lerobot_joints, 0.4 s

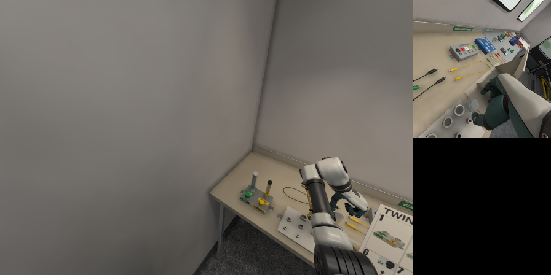R joints 48 15 52 -28 -102 86, 543 -477 164, -1 0 -100, -23 -97 0, 29, tips 15 17 124, 15 77 125, 6 43 74, -10 40 66, -21 39 60. Torso joints 439. Base. Camera 84 8 719, 86 12 -49, 14 -99 0
{"j1.pos": 48.5, "j2.pos": 15.1, "j3.pos": 52.3, "j4.pos": -27.9, "j5.pos": -101.7, "j6.pos": 85.8, "grip.pos": 30, "thumb_x.pos": 15.3, "thumb_y.pos": 16.6, "thumb_z.pos": 124.1, "index_x.pos": 15.4, "index_y.pos": 76.9, "index_z.pos": 125.3, "middle_x.pos": 6.3, "middle_y.pos": 43.4, "middle_z.pos": 74.2, "ring_x.pos": -9.6, "ring_y.pos": 40.5, "ring_z.pos": 65.8, "little_x.pos": -21.4, "little_y.pos": 38.9, "little_z.pos": 59.6, "t1.pos": 439.4, "forward.pos": 0.0, "left.pos": 0.0, "turn_left.pos": 0.0}

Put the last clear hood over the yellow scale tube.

{"j1.pos": 47.6, "j2.pos": 14.8, "j3.pos": 50.8, "j4.pos": -27.5, "j5.pos": -99.5, "j6.pos": 87.5, "grip.pos": 30, "thumb_x.pos": 15.4, "thumb_y.pos": 16.5, "thumb_z.pos": 124.1, "index_x.pos": 15.5, "index_y.pos": 77.0, "index_z.pos": 125.3, "middle_x.pos": 6.3, "middle_y.pos": 44.0, "middle_z.pos": 74.5, "ring_x.pos": -9.6, "ring_y.pos": 40.4, "ring_z.pos": 65.9, "little_x.pos": -20.8, "little_y.pos": 38.8, "little_z.pos": 59.2, "t1.pos": 439.4, "forward.pos": 0.0, "left.pos": 0.1, "turn_left.pos": 0.0}
